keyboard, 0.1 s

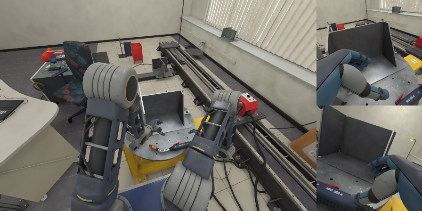R 226 758 434, -64 74 20, -17 -38 91, 66, tips 13 0 104, 18 78 105, 3 79 105, -10 79 102. L 23 624 426, 68 72 13, 17 2 -99, 68, tips 13 1 104, 18 -79 106, 3 -80 105, -10 -80 102. Camera 867, 0 71 70, 100 0 0

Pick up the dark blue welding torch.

R> a1 f8 s1 k1 q1 l1 x1 L> d1 f3 s2 x1
